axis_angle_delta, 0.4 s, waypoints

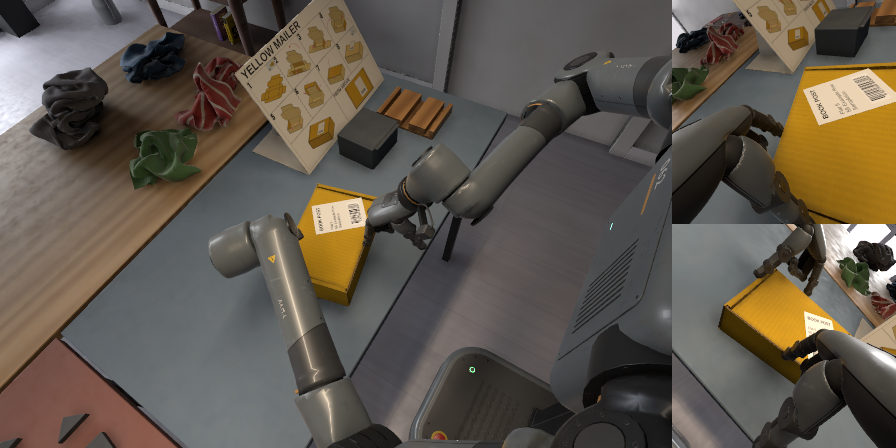R 418 -62 92, -21 -5 -98, 95 23 -22, 66, tips 17 -9 123, 29 105 124, 6 44 75, -13 40 67. L 588 68 72, -29 -13 -95, -78 61 15, 70, tips 17 14 121, 29 -101 125, 6 -43 75, -13 -41 67. Base. Camera 230 311 794, 37 -41 -83, -83 -55 -10

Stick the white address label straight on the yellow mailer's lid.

right position: 0.6 0.1 0.5; rotation: -0.25 0.97 -0.01 7.3; gripper: 7.0; thumb: 0.0 0.0 0.0; index: 0.2 1.0 -0.6; middle: 0.0 0.0 0.0; ring: 0.0 0.0 0.0
left position: -0.2 -0.2 -0.6; rotation: -0.81 -0.21 -0.55 0.7; gripper: 5.5; thumb: 0.1 -1.4 0.4; index: -0.1 1.1 0.3; middle: 0.0 0.0 0.0; ring: 0.0 0.0 0.1
base: 0.0 0.0 0.0
